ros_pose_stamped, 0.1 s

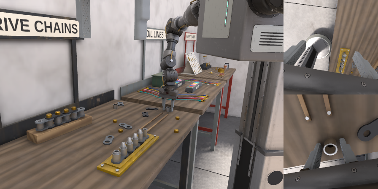R 154 -514 16, 0 0 -100, 83 -55 0, 42. L 481 379 448, -1 0 -100, 77 -64 0, 110. Base. Camera 470 760 440, -11 -96 -25, -99 11 3
right_pose: {position: {x: 0.1542, y: -0.5138, z: 0.0157}, orientation: {x: 0.881, y: 0.473, z: -0.001, w: 0.000}}
right_gripper: {position: 0.0418}
left_pose: {position: {x: 0.4811, y: 0.3795, z: 0.4482}, orientation: {x: 0.906, y: 0.422, z: -0.003, w: 0.000}}
left_gripper: {position: 0.1100}
base: {forward: 0.0000, left: 0.0000, turn_left: 0.000}

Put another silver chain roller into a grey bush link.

right_pose: {position: {x: 0.1538, y: -0.5134, z: 0.0152}, orientation: {x: 0.881, y: 0.474, z: 0.000, w: 0.001}}
left_pose: {position: {x: 0.4808, y: 0.3799, z: 0.4481}, orientation: {x: 0.906, y: 0.422, z: -0.003, w: 0.000}}
base: {forward: 0.0002, left: 0.0000, turn_left: 0.000}
